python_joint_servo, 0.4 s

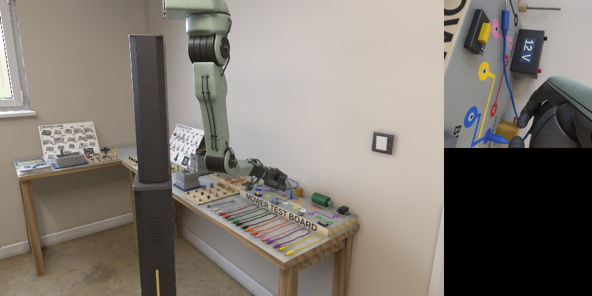R joints -54 6 70 -64 -32 6, 526 382 85, 79 -27 -55, 33 94 1, 5, tips 22 39 128, 24 74 131, 8 52 88, -14 48 79. Torso joints 840. Base. Camera -58 -1091 671, 16 96 -23, 99 -16 0
arm.servo_j([-0.947, 0.102, 1.225, -1.109, -0.555, 0.111])
arm.gripper.move(0.005)
arm.move_thumb(0.022, 0.039, 0.128)
arm.move_index(0.024, 0.074, 0.131)
arm.move_middle(0.008, 0.052, 0.088)
arm.move_ring(-0.014, 0.048, 0.079)
torso.move(0.840)
base.move(0.000, 0.000, 0.000)

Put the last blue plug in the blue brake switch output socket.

arm.servo_j([-0.932, 0.105, 1.398, -0.593, -0.708, -0.199])
arm.move_thumb(0.022, 0.038, 0.129)
arm.move_index(0.024, 0.073, 0.131)
arm.move_middle(0.008, 0.052, 0.089)
